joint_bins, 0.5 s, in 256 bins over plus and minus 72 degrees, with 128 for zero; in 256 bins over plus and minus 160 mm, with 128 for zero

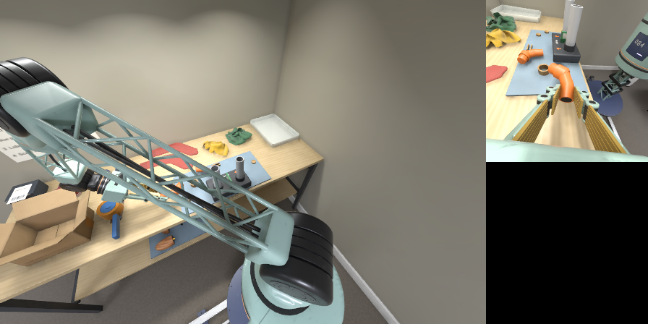R joints -26 63 88 -26 76 -19, 674 154 105, -39 -67 -63, -88 47 4, 36. Torso joints 226. Base. Camera 39 157 856, 51 -47 -72, -68 -73 0

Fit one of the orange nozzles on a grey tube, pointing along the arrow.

145 110 138 153 119 102 38 128 128 128 128
